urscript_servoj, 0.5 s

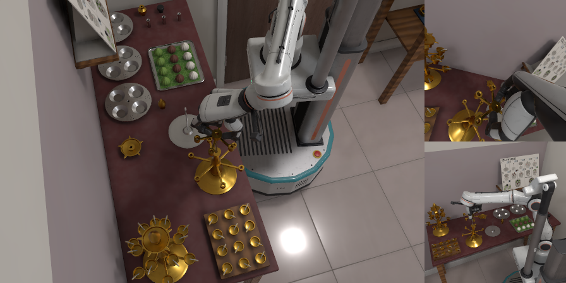R joints -72 14 84 -69 101 64, 362 489 298, 1 0 -100, 95 -32 1, 15, tips 24 40 155, 25 88 157, 9 64 89, -14 61 79, -31 59 73. Torso joints 453. Base. Camera 413 1077 1358, -3 -47 -88, -100 7 0
servoj([-1.2554, 0.2438, 1.4651, -1.2033, 1.7597, 1.1191])
rq_move(227)
set_thumb([0.024, 0.040, 0.155])
set_index([0.025, 0.088, 0.157])
set_middle([0.009, 0.064, 0.089])
set_ring([-0.014, 0.061, 0.079])
set_little([-0.031, 0.059, 0.073])
set_torso([0.453])
set_base([0.000, 0.000, 0.0000])

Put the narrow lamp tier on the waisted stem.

servoj([-1.2484, 0.2519, 1.4697, -1.1949, 1.7571, 1.0938])
rq_move(255)
set_thumb([0.025, 0.057, 0.148])
set_index([0.028, 0.074, 0.150])
set_ring([-0.014, 0.062, 0.079])
